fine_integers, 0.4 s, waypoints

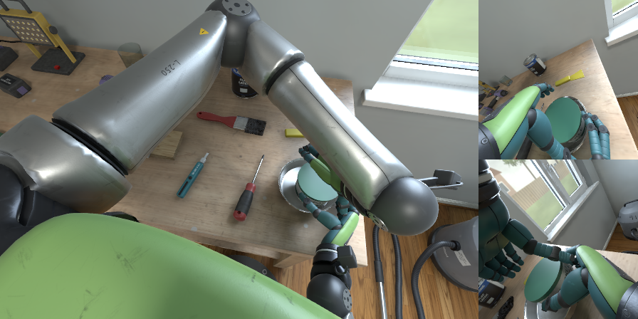R 376 -58 933, 69 68 -26, 69 -72 -6, 87, tips 15 -6 124, 21 91 126, 4 101 125, -13 93 122, -28 95 107. L 387 -51 979, 9 0 -100, -76 -65 -7, 96, tips 15 29 113, 21 -122 114, 4 -122 115, -13 -123 112, -28 -118 92. Camera 109 30 1434, 44 23 -87, 46 -89 0
37582,-5755,93322,-20206,-7579,-15182,8711,1528,-591,12405,2118,9128,12616,359,10113,12545,-1270,9286,12192,-2772,9461,10714,38652,-5101,97941,-28182,12990,-1364,9600,1523,2866,11336,2090,-12205,11380,403,-12231,11498,-1250,-12284,11157,-2835,-11771,9170

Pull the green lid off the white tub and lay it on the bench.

37572,-5716,93340,-20194,-7583,-15184,7112,1640,3814,12507,2012,6347,12313,449,8044,12437,-1186,8549,12155,-2769,8839,10928,38725,-5179,97459,-28184,12987,-1365,9600,1513,2891,11319,2089,-12224,11350,409,-12234,11491,-1240,-12263,11190,-2911,-11916,9011
